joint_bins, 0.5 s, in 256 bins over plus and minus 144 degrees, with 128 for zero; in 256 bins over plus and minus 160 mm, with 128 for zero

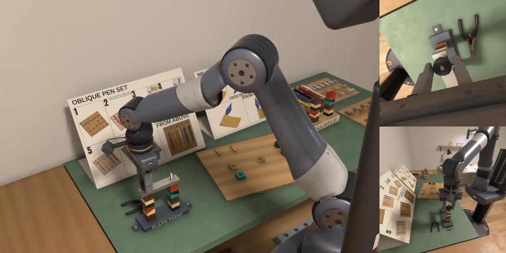R joints -25 41 75 0 64 -53, 518 217 141, 0 0 -100, 98 -20 0, 37. Torso joints 531. Base. Camera -283 668 876, 68 -52 -52, -63 -78 -4

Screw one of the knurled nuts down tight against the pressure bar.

128 128 128 128 128 71 87 128 128 128 128
